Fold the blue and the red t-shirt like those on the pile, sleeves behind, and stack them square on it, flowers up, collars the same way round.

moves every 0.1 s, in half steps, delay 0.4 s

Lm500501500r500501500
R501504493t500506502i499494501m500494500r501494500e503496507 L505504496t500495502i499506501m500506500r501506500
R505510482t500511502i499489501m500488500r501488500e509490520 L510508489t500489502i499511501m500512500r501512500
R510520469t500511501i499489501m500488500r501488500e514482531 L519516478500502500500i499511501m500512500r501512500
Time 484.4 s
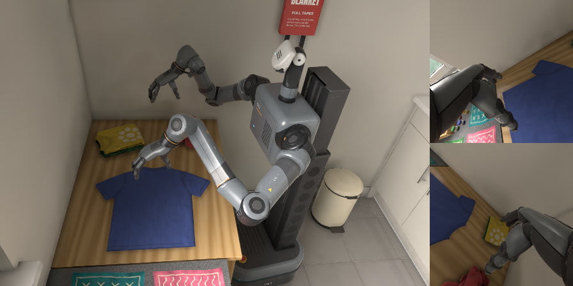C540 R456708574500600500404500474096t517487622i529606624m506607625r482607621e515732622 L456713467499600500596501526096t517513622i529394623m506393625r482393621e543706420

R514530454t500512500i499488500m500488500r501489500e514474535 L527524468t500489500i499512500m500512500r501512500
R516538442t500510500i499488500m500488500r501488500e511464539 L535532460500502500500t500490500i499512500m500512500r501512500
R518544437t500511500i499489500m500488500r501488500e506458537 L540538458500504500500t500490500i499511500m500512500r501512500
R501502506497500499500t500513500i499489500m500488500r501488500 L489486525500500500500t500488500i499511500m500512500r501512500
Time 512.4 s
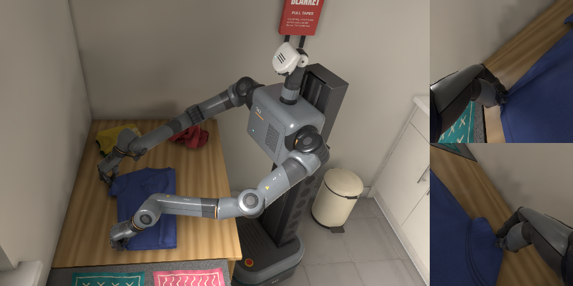C540 R402777506496600500419497442000t515538624i524549625m506551625r487547621e491734580 L430780433496600500599504512000t516460624i524447626m506448625r487452621e545722438

R529468502499500507500 L512490501499500507500
R532472503499500507500 L510490502499500507500
R535476504499500507500 L509490500500500509500
R537478505499500507500 L512492501500500509500
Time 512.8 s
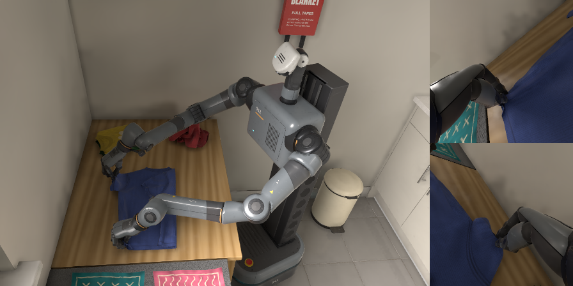C540 R406768506490599499419491442000t515537624i524549624m506551625r487547621e493735585 L431777433489599499599511512000t516460624i524447626m506448625r487452621e550723434

R539482504501500506500 L513492500498500510500
R539486504501500506500 L513494500500500509500
R539488504499500507500 L512494501499500507500
R541490503499500507500 L512496501499500507500
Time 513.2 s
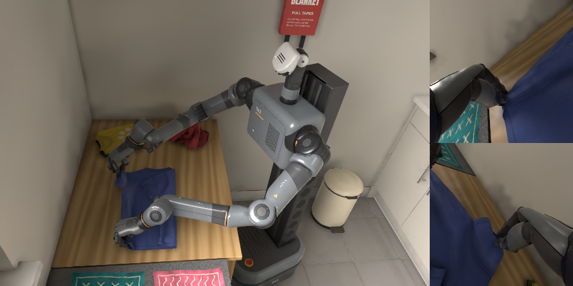C540 R413763507484599498420486442000t515537624i524548624m506551625r487547621e496737591 L433774433483599498598517512000t516460624i524447626m506448625r487452621e555725430

R542494505501500506500 L512498503500500509500
R544498504501500508500 L512498503500500509500
R544502504500500509500 L513500500500500509500
R544504504499500507500 L512500501500500509500
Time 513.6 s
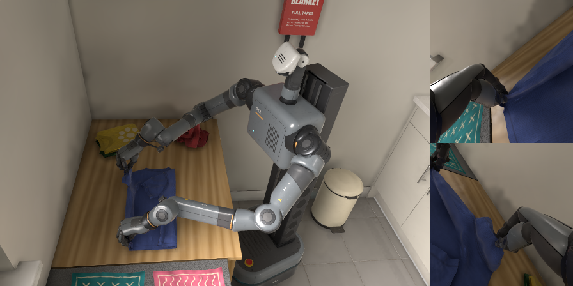C540 R422759508478598497421481442000t515537624i524548624m506551625r487547621e500740596 L436773433477597497597523511000t516460624i524447625m506448625r487452621e560728428

R542506505499500507500 L512502501499500507500
R541510503499500507500e528510523 L512502501499500507500
R541514503499500507500 L512504501498500510500
R539520504500500509500 L512506501498500510500
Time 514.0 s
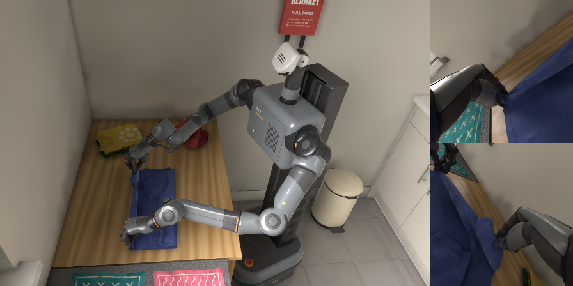C540 R431759509472596497422476442000t515537624i524548624m506551625r487547621e506743600 L438773433471596497595530511000t516460624i524448625m506448625r487452621e565731427

R537522503500500509500 L512506501500500509500t506464482
R535526504500500509500 L512508501500500509500
R533530505500500509500 L510510502499500512500
R526534504500500509500 L507510501499500512500
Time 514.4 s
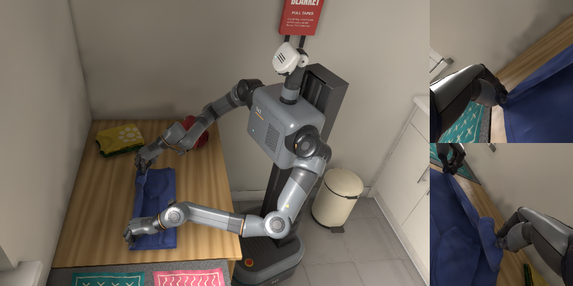C540 R440761510467594496423471443000t515537624i524548624m506551625r487547621e512745605 L440773434465593496593536511000t516460624i524448625m506448625r487452621e569735427

R523538503500500509500 L506512499500500511500
R516536501500500509500 L504510500500500509500
R510532502499500507500 L503510501499500507500
R505526502498500505500 L502508499499500507500
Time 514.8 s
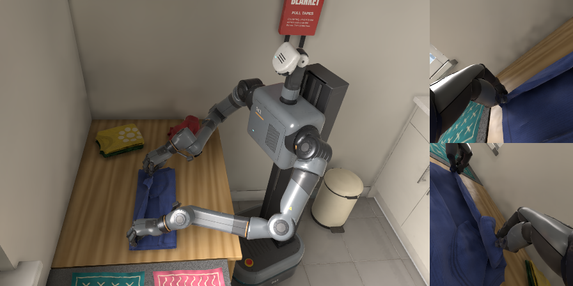C540 R447767511460592495426465443000t515537624i524548624m506551625r487547621e521749608 L443775434458590495590543511000t516460624i524448625m506447625r487452621e574740429

R503518501500500504500
R502510499 L502502499499500503500
L500500500
hold
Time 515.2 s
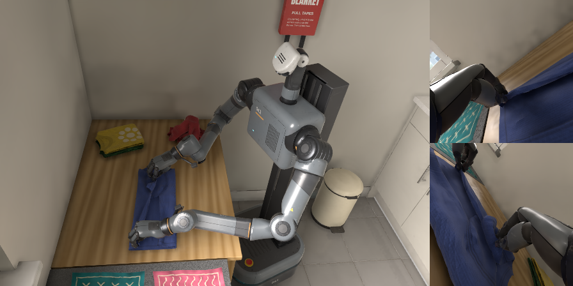C540 R450774512455589495428460443000t515537624i524548624m506551625r487547621e527751609 L443777434452588495587548510000t516460624i524448625m506447625r487452621e577744432

hold
hold
hold
R498500501
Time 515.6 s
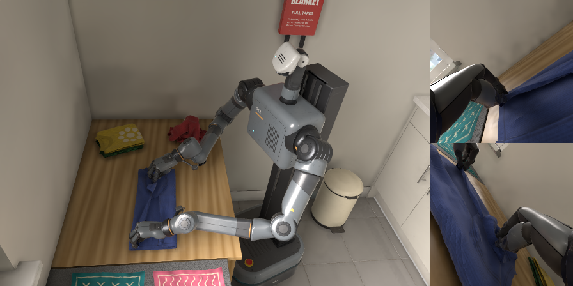C540 R450776511453588495429459443000t515537624i524548624m506551625r487547621e529752609 L443778434450587494586550510000t516460624i524448625m506447625r487452621e578745433

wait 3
R498498501500500491500t506533485i499484492m500492495r500502500 L500500500502500490500t505469485i498519492m500508496r500498501
R496498500501500482500t503514493i500500498m500504498r499507500 L500500500502500481500t503488494i500503498m500497499r499488501
R493498499502500479500t502491499i502518501m500518501r498524502 L500498500503500477500t501512499i501487500m500485500r498479501
R495498498503500479500t502482500i502522501m500521500r498524500e466486498 L500498500503500477500t501521500i502481500m500480501r498478500
R495496498503500479500t502478501i502521500m500519500r498519500 L500496500503500477500t501524500i502481499m500482500
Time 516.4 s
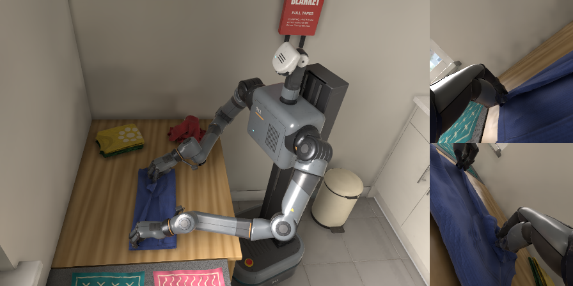C540 R450776511453588495429459443000t515537624i524548624m506551625r487547621e529752609 L443778434450587494586550510000t516460624i524448625m506447625r487452621e578745433

R496496500502500479500t500486500m500508499r499507498 L500498500502500475500t500514500i501487499m500491500r499492499
R496496500502500479500t500495500i500504499 L500498500503500477500i500495499e470460483
R495496498501500478500 L500498500503500477500t500499500i500499500
R495498498501500478500t500501500 L499498498503500477500
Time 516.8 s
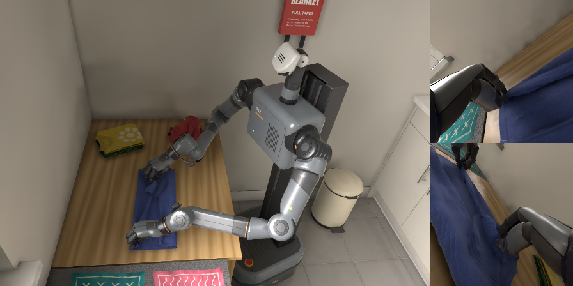C540 R449776511466594496424470443014t517533623i525562625m506565625r486566623e523750608 L444778434464593496593536511014t517467623i525438625m506435625r486434622e573738427

R496498500502500481500t500501500 L500500500502500479500
R496498502501500488500 L500500500500500487500
hold
hold
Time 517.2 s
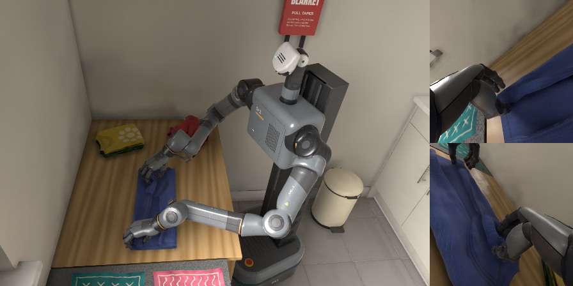C540 R448776511482598498420484442038t517519623i526573624m506574624r485573621e517748606 L444778434481598498597519512038t517481623i526426624m506426625r485426621e567730424

hold
hold
hold
hold
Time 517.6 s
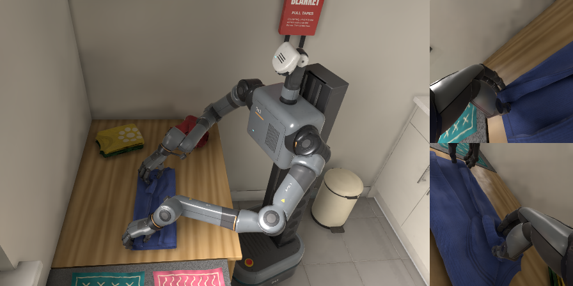C540 R448776511492600499419492442037t517520623i526573624m506574624r485573621e514747605 L444778434492600499599509512037t517480623i526427625m506426625r485426621e562726424

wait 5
R502500499500500496500 L501500502500500496500
R504500498502500490500 L503500501500500491500
R504500498502500486500 L504498500502502486500
R508500499502500481500 L506498499502500481500
R513500499503500477500 L509500500502500475500
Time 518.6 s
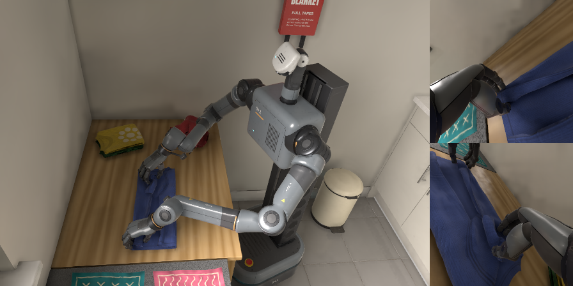C540 R448776511492600499419493442037t517520623i526573624m506574624r485573621e514747605 L445778434492600499599508512037t517480623i526427625m506426625r485426621e563726424

R516500497502500475500 L512500501504500474500
R522500499502500479500 L517498503502500479500
R526498499500500487500 L523498503500500487500
R535498500 L531498501
